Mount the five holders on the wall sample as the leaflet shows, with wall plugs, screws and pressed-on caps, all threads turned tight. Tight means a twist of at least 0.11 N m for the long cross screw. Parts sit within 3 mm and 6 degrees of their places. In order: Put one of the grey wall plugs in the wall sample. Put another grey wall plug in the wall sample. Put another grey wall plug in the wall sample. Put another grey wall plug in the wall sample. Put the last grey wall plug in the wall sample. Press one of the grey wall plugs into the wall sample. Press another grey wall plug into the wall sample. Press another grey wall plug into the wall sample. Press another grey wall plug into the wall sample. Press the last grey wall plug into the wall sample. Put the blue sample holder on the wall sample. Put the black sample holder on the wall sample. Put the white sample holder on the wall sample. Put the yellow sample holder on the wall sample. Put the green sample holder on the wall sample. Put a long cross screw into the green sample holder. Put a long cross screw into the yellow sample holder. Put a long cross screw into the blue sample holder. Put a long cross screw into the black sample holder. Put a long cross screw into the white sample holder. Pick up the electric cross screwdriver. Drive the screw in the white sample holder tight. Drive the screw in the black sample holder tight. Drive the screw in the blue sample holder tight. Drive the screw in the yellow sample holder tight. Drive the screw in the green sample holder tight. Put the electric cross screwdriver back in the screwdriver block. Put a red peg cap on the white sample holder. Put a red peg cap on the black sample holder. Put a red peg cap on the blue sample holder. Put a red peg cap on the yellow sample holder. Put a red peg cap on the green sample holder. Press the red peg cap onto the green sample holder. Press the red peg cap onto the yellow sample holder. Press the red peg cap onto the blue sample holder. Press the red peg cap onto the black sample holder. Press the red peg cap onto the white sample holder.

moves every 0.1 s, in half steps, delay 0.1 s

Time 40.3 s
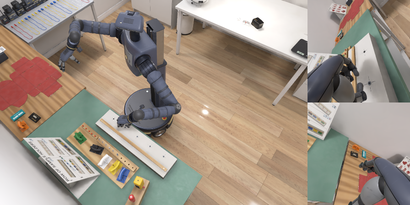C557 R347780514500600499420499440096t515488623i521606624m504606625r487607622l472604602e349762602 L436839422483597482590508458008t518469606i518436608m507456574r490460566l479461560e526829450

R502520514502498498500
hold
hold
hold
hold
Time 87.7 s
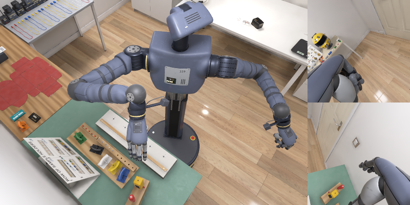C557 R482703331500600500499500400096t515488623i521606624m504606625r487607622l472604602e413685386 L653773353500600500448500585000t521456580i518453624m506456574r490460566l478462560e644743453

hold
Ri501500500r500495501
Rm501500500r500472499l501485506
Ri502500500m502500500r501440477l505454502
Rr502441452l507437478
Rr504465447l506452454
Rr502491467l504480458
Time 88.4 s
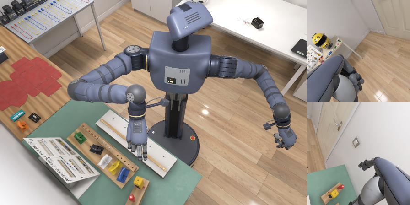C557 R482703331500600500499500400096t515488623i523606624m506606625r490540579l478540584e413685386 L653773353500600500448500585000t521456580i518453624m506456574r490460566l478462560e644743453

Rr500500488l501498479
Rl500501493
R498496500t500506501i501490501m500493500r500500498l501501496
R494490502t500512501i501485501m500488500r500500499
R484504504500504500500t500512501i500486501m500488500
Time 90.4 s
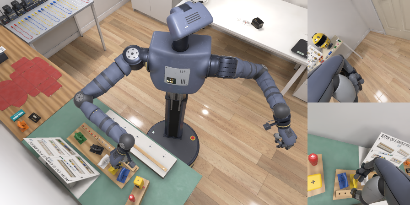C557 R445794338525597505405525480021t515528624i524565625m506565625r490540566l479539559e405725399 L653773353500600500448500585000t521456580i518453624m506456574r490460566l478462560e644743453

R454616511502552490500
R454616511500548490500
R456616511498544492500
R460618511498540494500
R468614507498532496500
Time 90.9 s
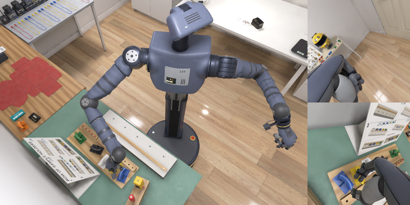C557 R435824340532595494407533518022t515528624i523565625m506565625r490540566l479539559e409738404 L653773353500600500448500585000t521456580i518453624m506456574r490460566l478462560e644743453

R482600504498520498500
R496576502498510498500
R500542500
R500514500
R500502500
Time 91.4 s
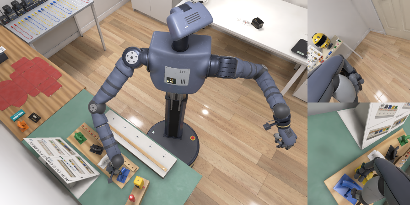C557 R432841340533594490410535527022t515528624i523565625m506565625r490540566l479539559e416746403 L653773353500600500448500585000t521456580i518453624m506456574r490460566l478462560e644743453

hold
hold
hold
R504518498
R510534496500498502500
R512536496
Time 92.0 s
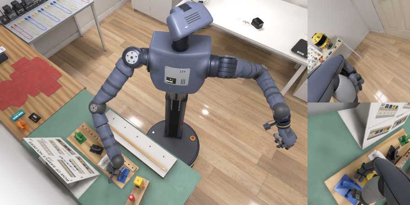C557 R433844340533594490410534527022t515528624i523565625m506565625r490540566l479539559e418748402 L653773353500600500448500585000t521456580i518453624m506456574r490460566l478462560e644743453

R508528496
R504524498
R504520498
R504512500
hold
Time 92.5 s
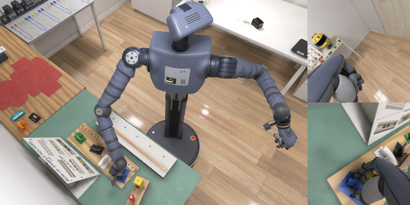C557 R435851339532594491409534526022t515528624i523565625m506565625r490540566l479539559e423751400 L653773353500600500448500585000t521456580i518453624m506456574r490460566l478462560e644743453

hold
R498500500
Rt500504500i500497500m500495500
Rt500505500
Rt500505500i500496500m500494500
Rt500504500i500496500m500494500
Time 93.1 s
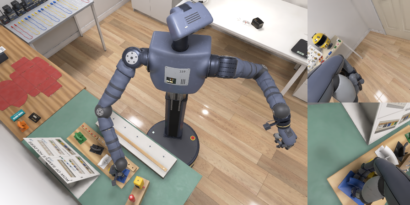C557 R435851339532594491409534526013t515532624i523562625m506560626r490540566l479539559e423751400 L653773353500600500448500585000t521456580i518453624m506456574r490460566l478462560e644743453

Rt500504500i500496500m500494500
Rt500504500i500496501m500494500
Rt500505500i500496501m500494500
Rt500500499i500495500m500499500
Rt500500499i500493499
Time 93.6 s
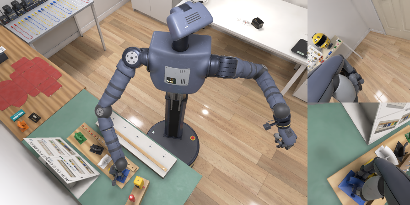C557 R435851339532594491409534526004t515535625i523556626m507554627r490540566l479539559e423751400 L653773353500600500448500585000t521456580i518453624m506456574r490460566l478462560e644743453

Rt500506498i500497499m499496498
Rt501512497i499497498m499493497r500501498l500500498
Rt501517495i499496497m499491496r500500497
Ri499495498r500500497l501500497
R500494500r500500497
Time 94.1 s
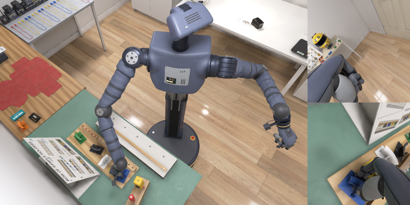C557 R435851339532594491409534526001t515537624i523553624m506553626r490540564l479539557e423751400 L653773353500600500448500585000t521456580i518453624m506456574r490460566l478462560e644743453

R500488500r500500497l501501498
R500482500i498494498r500500497l500500498
R500476500
R500470500r500500497l500500498
R500470500
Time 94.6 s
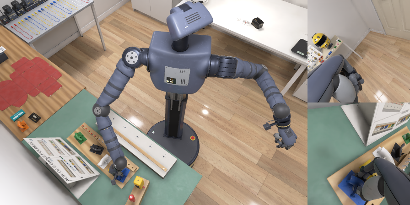C557 R435845339532594490409533526001t515537624i523553625m506553626r490540559l479540554e420748401 L653773353500600500448500585000t521456580i518453624m506456574r490460566l478462560e644743453

R500482500
Rr500501498l500501498
hold
hold
R504458512500512500500r499501499l500501499
R509420530500526500500
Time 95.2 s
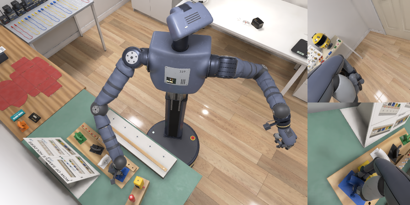C557 R435840340532594489410534529001t515537624i523553625m506553626r490541557l478541552e416746402 L653773353500600500448500585000t521456580i518453624m506456574r490460566l478462560e644743453

R513410552502544500500
R520420571502560502500r500502499
R524440579502568502500
R524458583504568502500
R524472583506568500500
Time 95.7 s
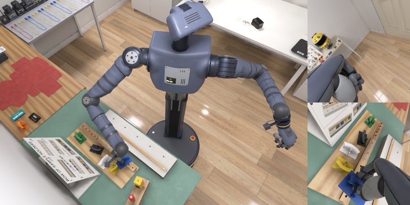C557 R441820360519595475442531575000t515537624i523553625m506553626r490543556l478542551e406741412 L653773353500600500448500585000t521456580i518453624m506456574r490460566l478462560e644743453

R524482583504568500500
R526492583504568500500
R526498583504568500500
R524506585504568498500
R526518585504568498500t500513496
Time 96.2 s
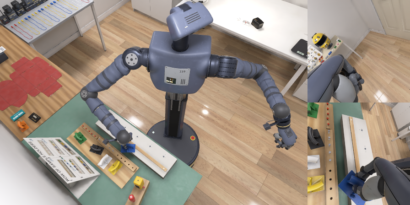C557 R446819380502596471494529596000t515537624i523553625m506553626r490543556l478542551e401742426 L653773353500600500448500585000t521456580i518453624m506456574r490460566l478462560e644743453

R526540585504568498500
R526558581504564498500
R524572569504550498500
R523576551502536498500
R515548528500518498500
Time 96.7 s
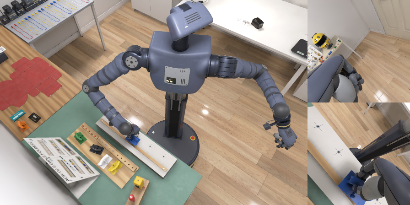C557 R453837401489597477545525586001t515537624i523553625m506553626r490543556l478542551e402747438 L653773353500600500448500585000t521456580i518453624m506456574r490460566l478462560e644743453

hold
R500500500500500500500
hold
R500502502
R506506508
R512512514
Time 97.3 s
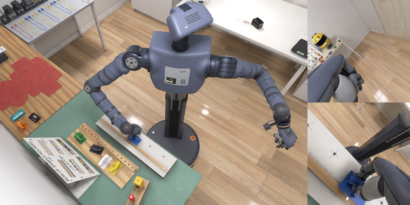C557 R454838402489597477545526585001t515537624i523553625m506553626r490543556l478542551e403748439 L653773353500600500448500585000t521456580i518453624m506456574r490460566l478462560e644743453

R508514510
R502512502
R496508496
R494504494
R496504496
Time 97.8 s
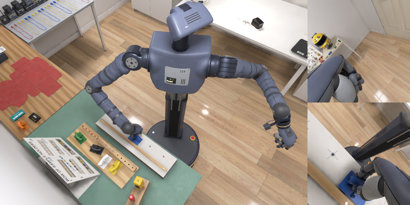C557 R454841403489597477545526585001t515537624i523553625m506553626r490543556l478542551e404750439 L653773353500600500448500585000t521456580i518453624m506456574r490460566l478462560e644743453

R498504498
hold
R500502500
hold
hold
Rt500510496i500496498m500494497
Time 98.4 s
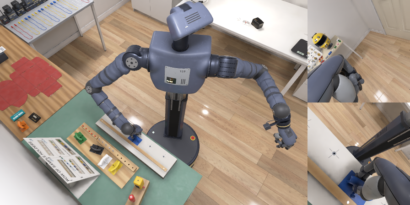C557 R454841403489597477545526585001t515537624i523553625m506553626r490543556l478542551e404750439 L653773353500600500448500585000t521456580i518453624m506456574r490460566l478462560e644743453

Rt500504499i500499499m500498499
Rt500499500i500501500m500501500
Rt500498500i500502500m500502500
Rt500497500i500503500m500503500
Rt500496500i500505500m500504500
Rt500493500i500509501m500512500r500498504l500498504
R500500500t500495500m500509500r500499504l500499503
